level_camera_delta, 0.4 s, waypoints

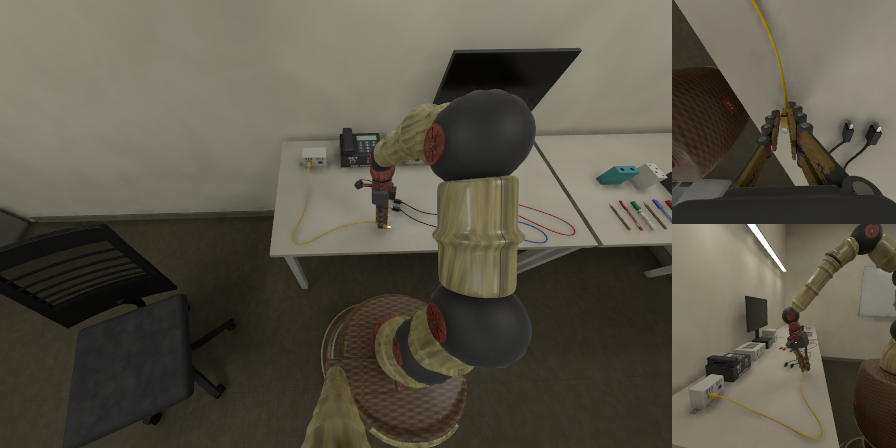R 174 755 422, 12 95 -28, 31 23 92, 12. Base. Camera 805, 0 88 48, 100 0 0

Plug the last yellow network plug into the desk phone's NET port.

R500470550524461499488 B500500500
